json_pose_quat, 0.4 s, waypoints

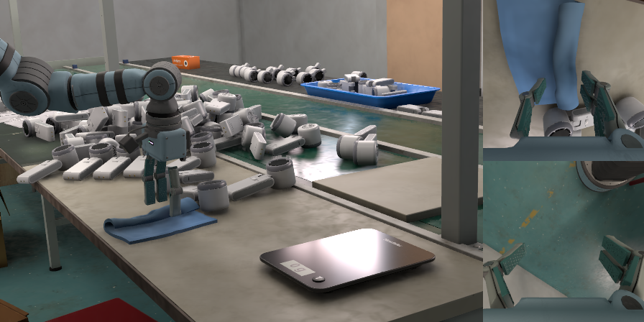R 430 -355 865, 0 0 -100, 0 100 0, 120. L 365 466 787, -10 9 -99, -78 61 14, 62. Camera 908 -738 1163, -30 93 -23, 95 29 -6
{"right": {"position": [0.430, -0.355, 0.865], "rotation": [0.001, 0.000, 1.000, 0.001], "gripper": 0.120}, "left": {"position": [0.365, 0.466, 0.787], "rotation": [0.027, 0.435, -0.898, -0.065], "gripper": 0.062}}

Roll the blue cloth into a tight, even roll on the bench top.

{"right": {"position": [0.430, -0.354, 0.865]}, "left": {"position": [0.381, 0.500, 0.803], "rotation": [-0.001, 0.434, -0.901, 0.000], "gripper": 0.068}}
